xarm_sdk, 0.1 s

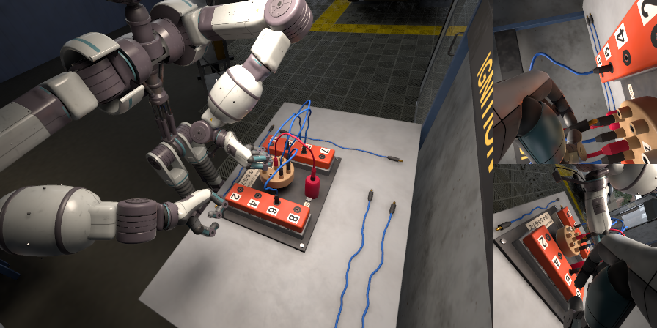R 472 -333 192, 48 17 -86, -10 98 14, 6, tips 24 39 133, 26 77 135, 8 54 93. L 494 -40 197, 66 64 -39, -71 70 -8, 0, tips 26 -43 133, 27 -70 136, 9 -56 78. Base. Camera 799 -596 807, -43 57 -70, 87 48 -14
right.set_servo_cartesian([472.5, -333.3, 191.7, 170.5, 29.2, -179.1])
right.set_gripper_position(43)
right.move_thumb(24.4, 39.4, 133.4)
right.move_index(26.3, 77.3, 135.1)
right.move_middle(8.1, 54.4, 93.2)
left.set_servo_cartesian([494.5, -40.0, 196.9, -168.5, 66.5, -123.6])
left.set_gripper_position(0)
left.move_thumb(26.3, -43.0, 133.3)
left.move_index(27.0, -70.3, 135.8)
left.move_middle(8.7, -56.4, 78.3)
base.move(0.0, 0.0, 0.0)

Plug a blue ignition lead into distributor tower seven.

right.set_servo_cartesian([471.4, -334.0, 192.1, 170.4, 29.3, -179.1])
right.set_gripper_position(42)
right.move_thumb(24.3, 39.3, 133.4)
right.move_index(26.7, 77.4, 135.1)
right.move_middle(8.0, 54.4, 93.3)
left.set_servo_cartesian([496.5, -42.7, 183.8, -166.0, 67.5, -122.6])
left.move_thumb(31.0, -73.5, 113.4)
left.move_index(34.1, -42.1, 115.7)
left.move_middle(8.8, -56.4, 77.9)
base.move(-0.1, -0.1, 0.0)
